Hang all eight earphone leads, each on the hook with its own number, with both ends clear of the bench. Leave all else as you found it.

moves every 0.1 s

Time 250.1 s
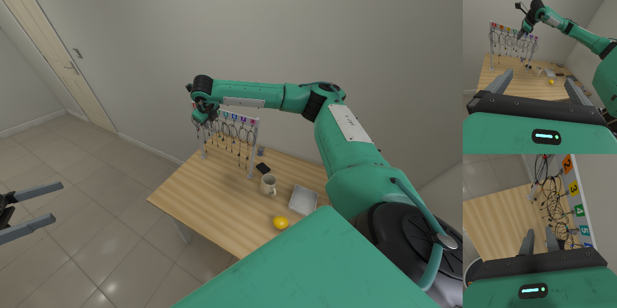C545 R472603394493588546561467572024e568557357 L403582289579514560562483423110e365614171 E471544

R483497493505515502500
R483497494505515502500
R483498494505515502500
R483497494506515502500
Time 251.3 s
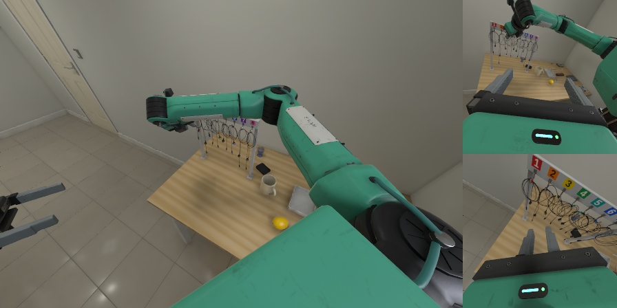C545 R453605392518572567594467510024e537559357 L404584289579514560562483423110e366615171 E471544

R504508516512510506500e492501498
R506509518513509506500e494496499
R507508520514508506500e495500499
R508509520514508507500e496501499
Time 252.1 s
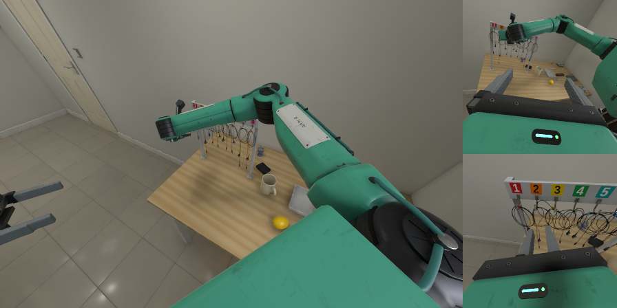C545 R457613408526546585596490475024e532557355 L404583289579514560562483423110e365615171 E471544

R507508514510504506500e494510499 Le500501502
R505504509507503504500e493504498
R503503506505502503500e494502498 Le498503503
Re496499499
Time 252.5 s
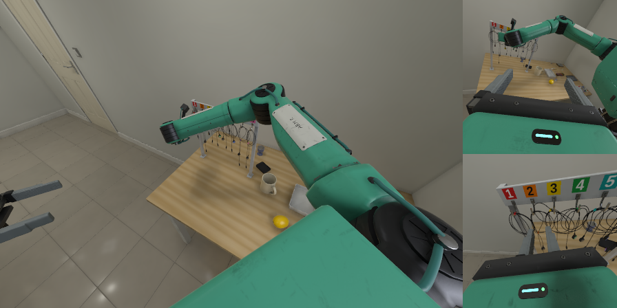C545 R459615413528538588595500470024e530558355 L404582289579514560562483423110e365614171 E471544

hold
hold
hold
hold
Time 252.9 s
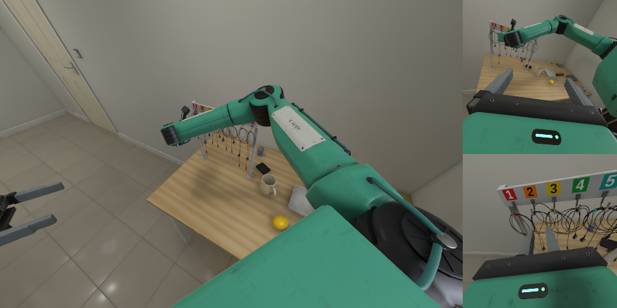C545 R459616414528537588595500470024e530559355 L404583289579514560562483423110e365615171 E471544

hold
R503500501500500500489
R504501504
R505503509
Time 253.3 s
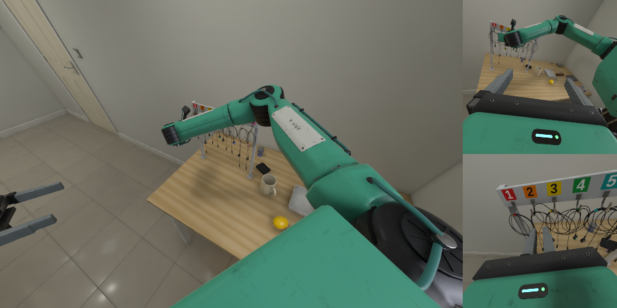C545 R459617415528537588595500470013e530559355 L404583289579514560562483423110e365615171 E471544

R506504513
R507504515
R507502516
R507500515
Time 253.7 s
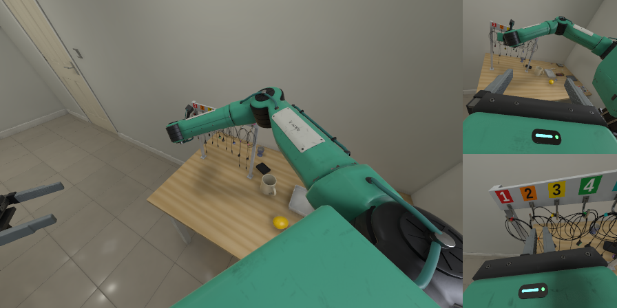C545 R461619421528537588595500470013e531561355 L404583289579514560562483423110e365615171 E471544

R506499513
R505499510
R504500506
hold
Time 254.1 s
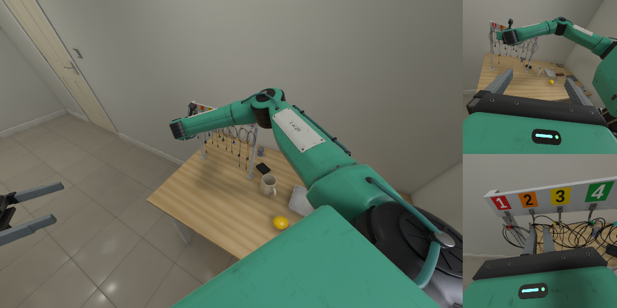C545 R463619426528537588595500470013e531561355 L404583289579514560562483423110e365615171 E471544

R502499500
hold
hold
hold
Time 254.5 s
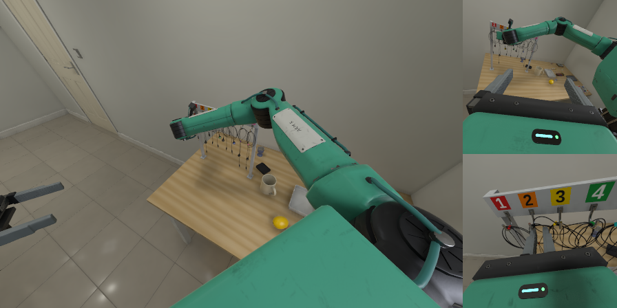C545 R463619426528537588595500470013e531561355 L404583289579514560562483423110e365615171 E471544

hold
hold
hold
hold
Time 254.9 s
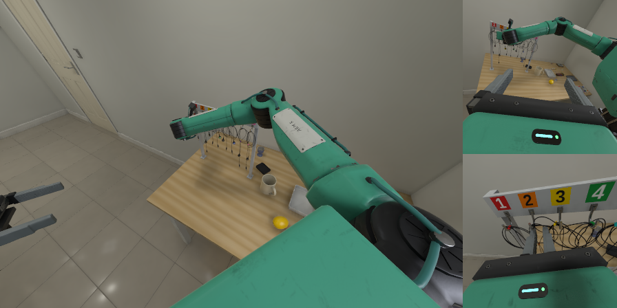C545 R463619426528537588595500470013e531561355 L404583289579514560562483423110e365615171 E471544

hold
hold
hold
hold
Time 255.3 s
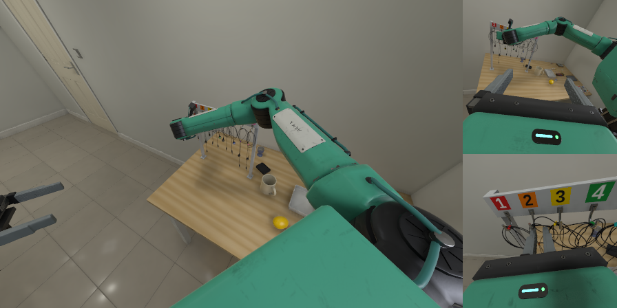C545 R463619426528537588595500470013e531561355 L404583289579514560562483423110e365615171 E471544

hold
hold
hold
hold
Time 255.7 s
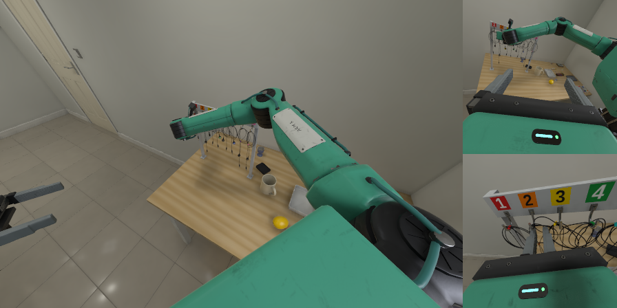C545 R463619426528537588595500470013e531561355 L404583289579514560562483423110e365615171 E471544

hold
hold
hold
hold
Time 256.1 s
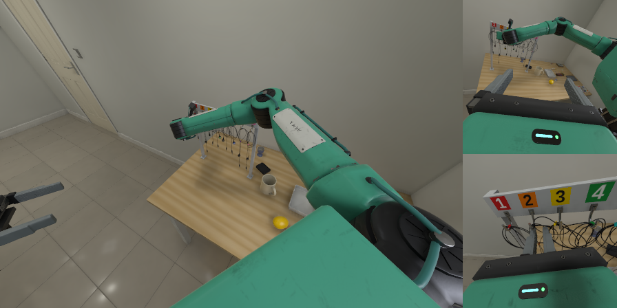C545 R463619426528537588595500470013e531561355 L404583289579514560562483423110e365615171 E471544

R501499499500500500493
R501499499500500500493
R502499500500500500491
hold
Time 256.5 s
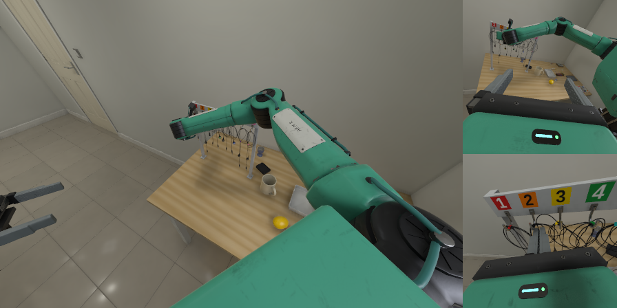C545 R463619426528537588595500470000e531561355 L404583289579514560562483423110e365615171 E471544

hold
hold
R501499498
R501500497
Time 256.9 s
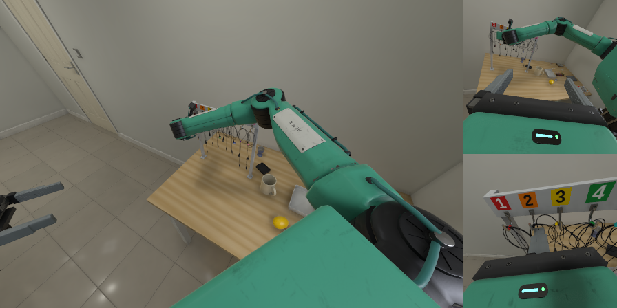C545 R463619426528537588595500470000e531561355 L404583289579514560562483423110e365615171 E471544

R500500495
R499501492
R499502490
R500505490
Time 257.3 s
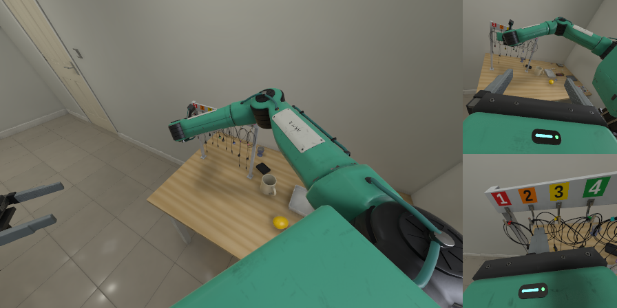C545 R462619424528537588595500470000e531561355 L404583289579514560562483423110e365615171 E471544

R501508492
R503511494
R504511496
R505510497
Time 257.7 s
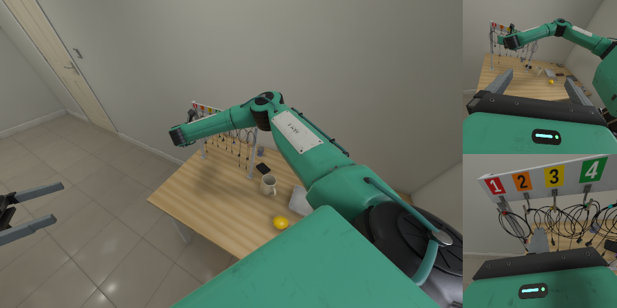C545 R462624420528537588595500470000e531564355 L404583289579514560562483423110e365615171 E471544

R504509497
R503506497
R503503498
hold
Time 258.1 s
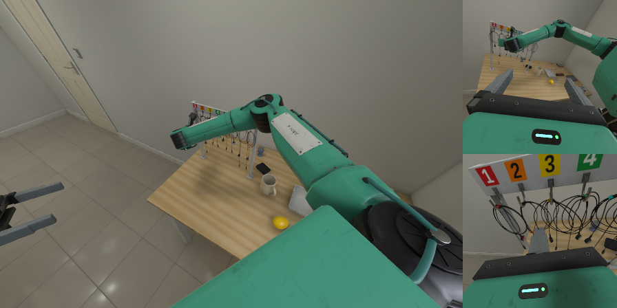C545 R463627419528537588595500470000e531565355 L404583289579514560562483423110e365615171 E471544

hold
hold
hold
hold
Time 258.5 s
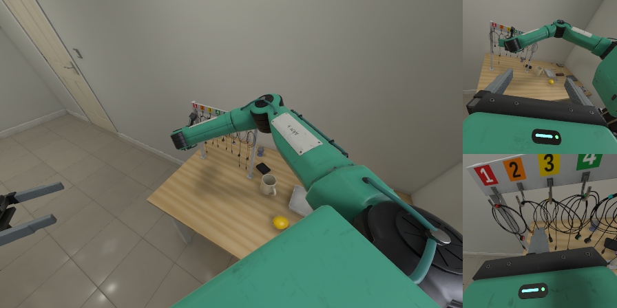C545 R463627420528537588595500470000e531565355 L404583289579514560562483423110e365615171 E471544

hold
hold
hold
hold
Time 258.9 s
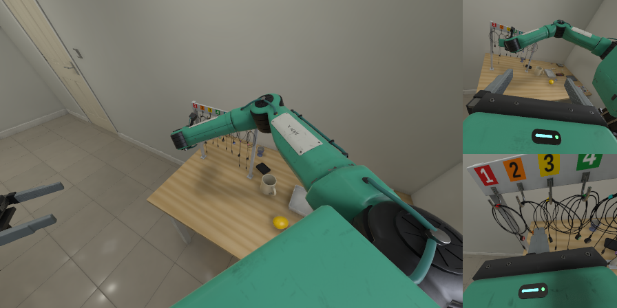C545 R463627420528537588595500470000e531565355 L404583289579514560562483423110e365615171 E471544

hold
hold
hold
hold
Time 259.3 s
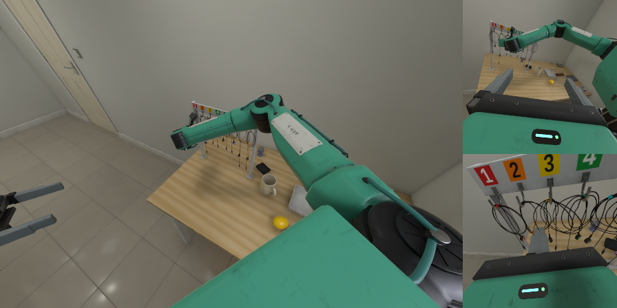C545 R463627420528537588595500470000e531565355 L404583289579514560562483423110e365615171 E471544

hold
hold
hold
hold
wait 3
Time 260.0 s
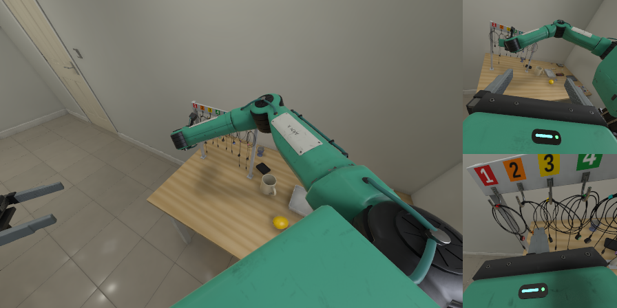C545 R463627420528537588595500470000e531565355 L404583289579514560562483423110e365615171 E471544

hold
hold
hold
hold
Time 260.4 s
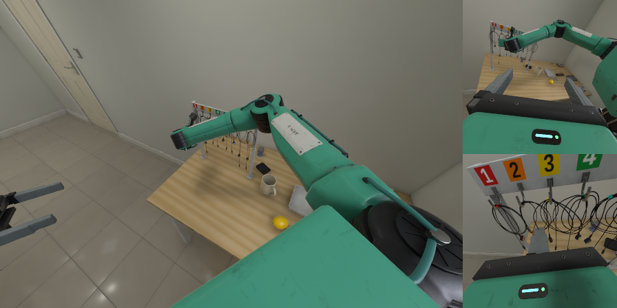C545 R463627420528537588595500470000e531565355 L404583289579514560562483423110e365615171 E471544

hold
hold
hold
hold
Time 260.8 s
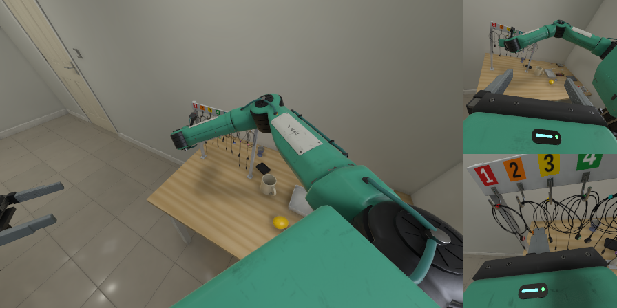C545 R463627420528537588595500470000e531565355 L404583289579514560562483423110e365615171 E471544

hold
hold
hold
hold
hold
